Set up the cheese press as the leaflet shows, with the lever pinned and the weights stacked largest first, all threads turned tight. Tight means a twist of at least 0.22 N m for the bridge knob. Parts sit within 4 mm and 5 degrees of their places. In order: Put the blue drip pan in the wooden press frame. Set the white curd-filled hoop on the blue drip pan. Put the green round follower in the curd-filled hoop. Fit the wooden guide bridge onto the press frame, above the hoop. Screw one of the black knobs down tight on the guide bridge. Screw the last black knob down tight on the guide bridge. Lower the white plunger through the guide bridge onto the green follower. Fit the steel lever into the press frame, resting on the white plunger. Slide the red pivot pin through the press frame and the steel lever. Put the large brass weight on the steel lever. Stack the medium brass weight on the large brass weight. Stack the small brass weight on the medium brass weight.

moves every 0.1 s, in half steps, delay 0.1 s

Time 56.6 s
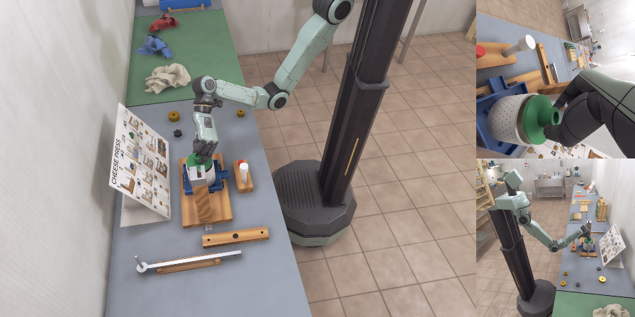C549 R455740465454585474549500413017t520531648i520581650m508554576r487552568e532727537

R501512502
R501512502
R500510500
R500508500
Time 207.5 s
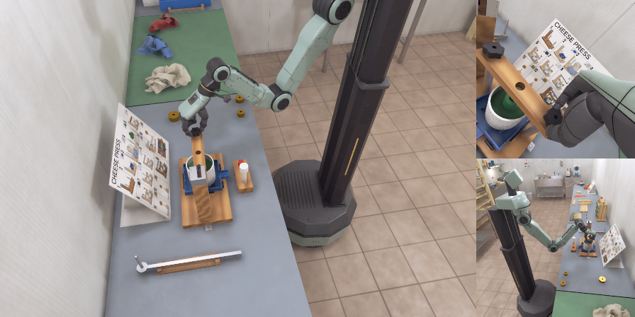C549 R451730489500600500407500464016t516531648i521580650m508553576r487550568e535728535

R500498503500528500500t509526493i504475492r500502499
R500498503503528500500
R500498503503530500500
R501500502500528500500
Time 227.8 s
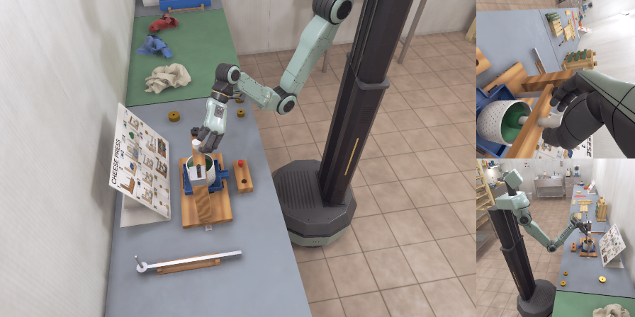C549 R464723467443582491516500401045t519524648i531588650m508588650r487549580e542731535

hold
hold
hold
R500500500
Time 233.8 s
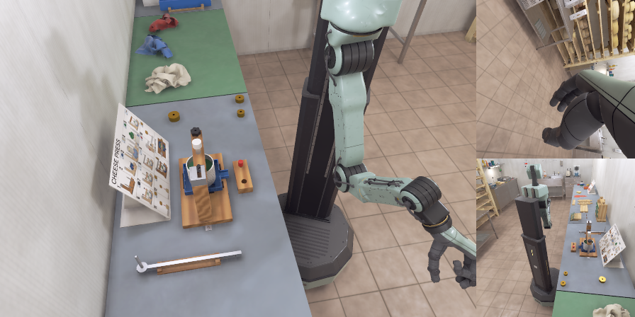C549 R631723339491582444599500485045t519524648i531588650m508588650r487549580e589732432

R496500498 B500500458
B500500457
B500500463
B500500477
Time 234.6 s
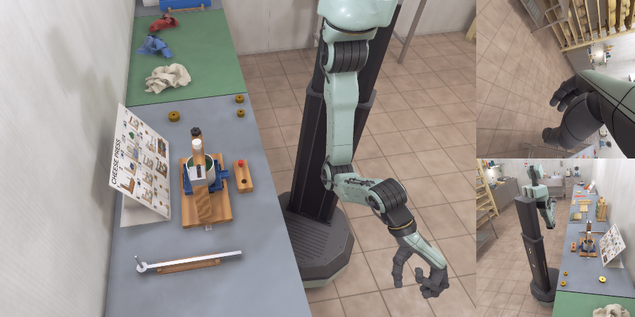C549 R607723334483582446595500470045t519524648i531588650m508588650r487549580e580732432

hold
R497500503497506497500m500499500
R491502505493514495500t500504500i500496500m500496500
R478504508490522490500m500495500
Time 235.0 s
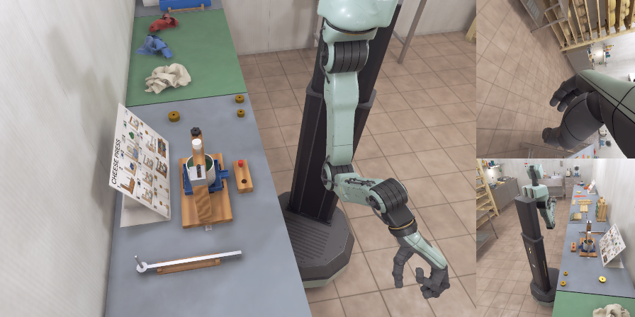C549 R607723334483582445594498467044t519524648i531588650m508588650r487549580e580733435

R466506512486528489500t500504500i500496500m500495500
R456508515484530487500t500504500i500496500m500496500
R451508516484530487500i500496500
R450508517486532489500t500505499m500498499r500500499
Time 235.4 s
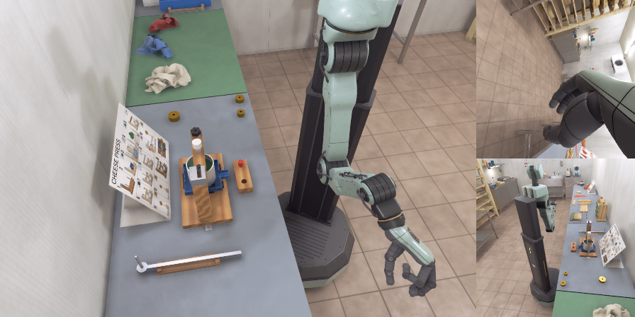C549 R599724336478578441585485449033t520530649i531582650m508582650r487549580e577738448

R450510517484532490500t499500500i500499500m500499500r500499500
R449510516483532488500t500501500
R447508517484532487500t501507498i499496499m500496499r500500498
R450508517486530489500t500501500i499500500m500499500r500501500
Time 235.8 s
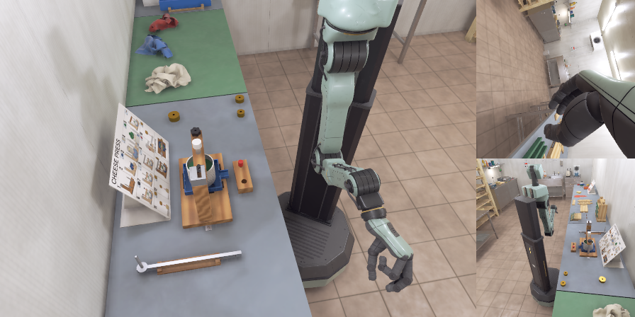C549 R587726340471573439568471433029t519532648i531580650m508580649r487548579e576742463

R450510517484530490500t500498501m500501501r500500501
R450510515484532490500i500502501
R450510515484532487500
R451510516484532487500m500501500
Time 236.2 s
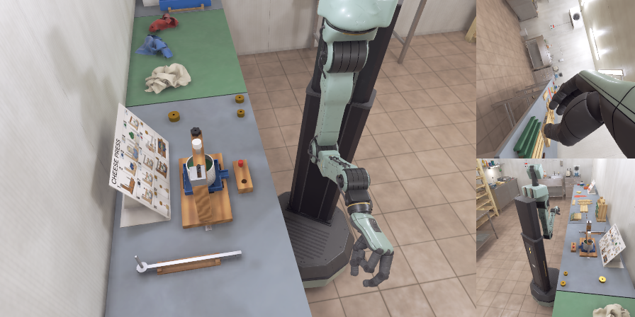C549 R575728343463570438548457423029t519532649i530581650m508580650r487548580e575743476

R451510516486532489500
R452508513486532489500
R452508513484532490500
R452510513484532490500
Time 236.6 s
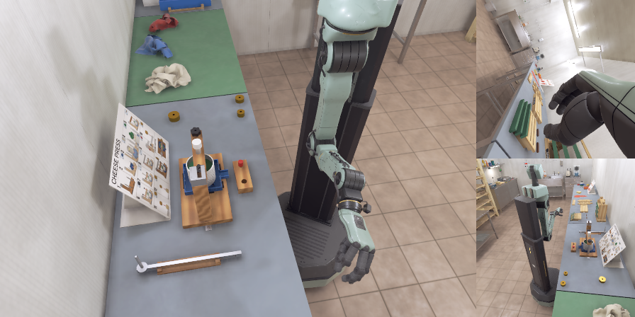C549 R564729347456567440523444420030t519531649i530581650m508581650r487548580e575743484

R452508513486532489500
R452510513486534489500
R452510513484534487500
R452508513484532487500
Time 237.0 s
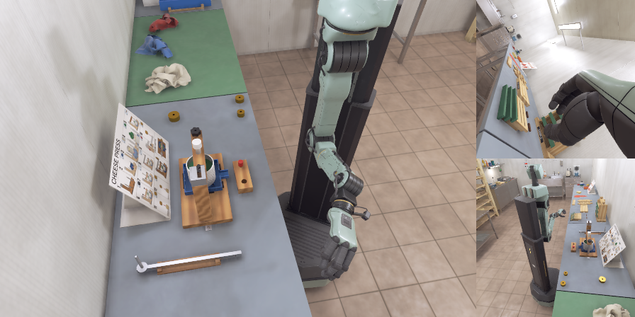C549 R553731350448565444499434425030t520531649i530581650m508581650r487548580e575743487

R452508513486532489500
R452508513486534489500
R450510512486534489500
R450508512486534489500
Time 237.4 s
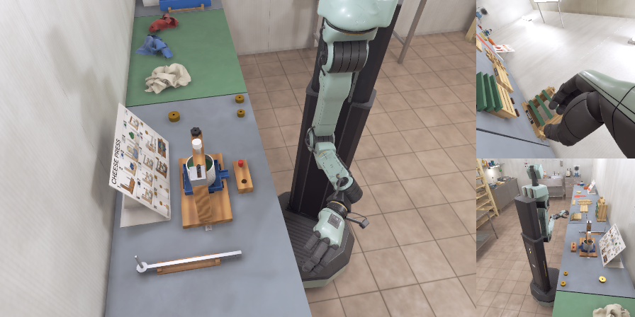C549 R542733354442564450475427436030t520531649i530581650m508581650r487548580e575743486

R450508512486534486500
R452510513486534486500
R452508513486534489500
R450508512486532489500
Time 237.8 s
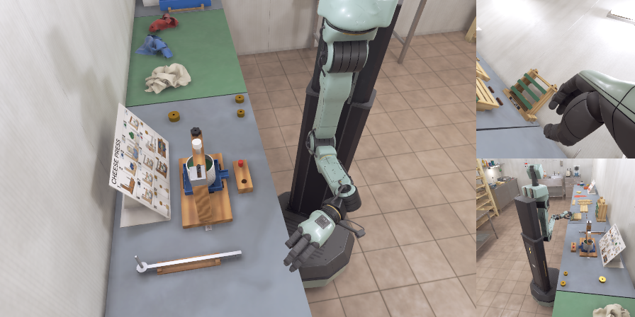C549 R531735357437565457454425454030t520531649i530581650m508581650r487548580e575743481

R452510511487532487500
R453508512486532486500
R452510513486534486500
R450508512486534489500
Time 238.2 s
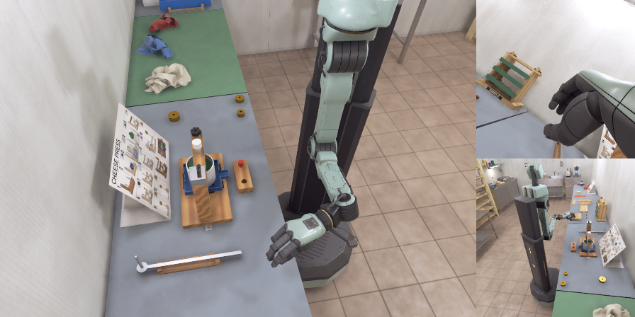C549 R520737360435567465437426475030t520531649i530581650m508581650r487548580e575743473

R452508511486532489500
R452510513487532487500
R452510513486532486500
R450510512484532487500
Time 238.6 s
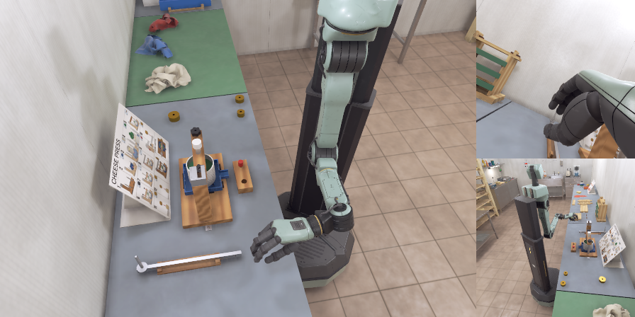C549 R509739363434570473427432501030t520531649i530581650m508581650r487548580e574742464

R450510512487532487500
R450510512487532487500
R450510512486532486500
R449510513484532487500
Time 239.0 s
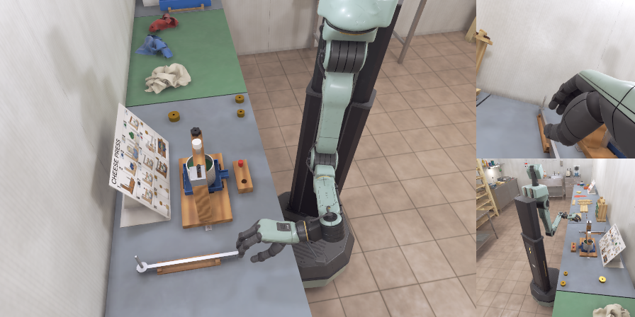C549 R498742366436574481424441526030t520531649i530581650m508581650r487548580e571740454

R449510513486530489500
R448512511487530487500
R448514511486532486500
R449512513484532487500
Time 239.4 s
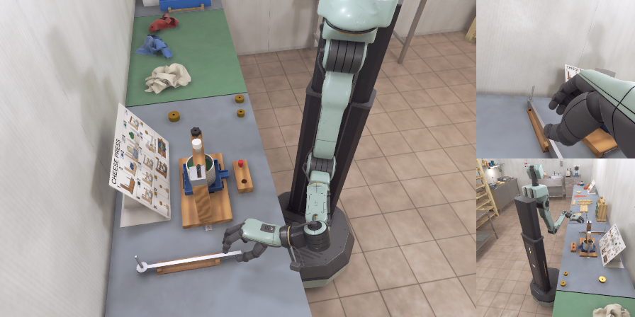C549 R486745369440579488429454553030t520531649i530581650m508581650r487548580e566736444

R449514513484532487500
R447514514487532487500
R446516513487530487500
R446518513486530486500
